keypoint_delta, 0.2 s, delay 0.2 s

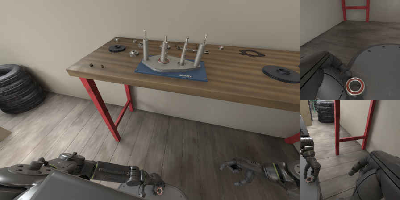R 324 522 72, -49 82 -30, -53 0 85, 31, tips 13 10 104, 13 69 105, 5 37 62, -8 34 55, -18 33 50. L 53 788 43, 29 82 -49, -86 0 -51, 28, tips 12 -11 105, 13 -67 106, 5 -36 62, -9 -34 56, -18 -33 50. Base. Camera 1050, 0 72 69, 100 0 0

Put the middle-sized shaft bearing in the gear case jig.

R500500500500500500500500500t500500500m500500500r500500499l501500500 L501501498508499504491499494t500493500i500508500m500500500r500500500l500500500 B500500500
